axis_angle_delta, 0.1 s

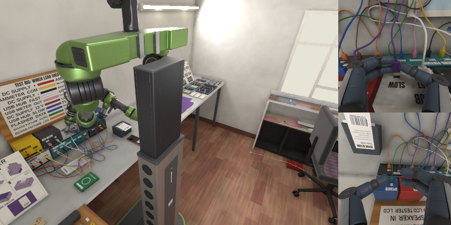R 513 -154 1037, 29 5 -95, -17 99 0, 21, tips 0 -20 130, 12 19 130, -12 19 131. L 629 44 940, -3 -8 -100, 16 98 -8, 9, tips 0 17 128, 12 -9 130, -12 -11 132. Base. Camera -531 576 1757, 47 -72 -50, -83 -56 2

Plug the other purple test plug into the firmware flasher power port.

right position: 0.0 0.0 0.0; gripper: 2.2; thumb: 0.0 0.0 0.0; index: 0.0 0.0 0.0; middle: 0.0 0.1 0.0
left position: 0.5 0.0 0.0; rotation: 0.10 0.42 -0.90 1.0; gripper: 0.0; thumb: 0.0 -0.5 -0.2; index: 0.0 0.3 -0.2; middle: 0.0 0.7 -0.3
base: 0.0 0.0 0.0
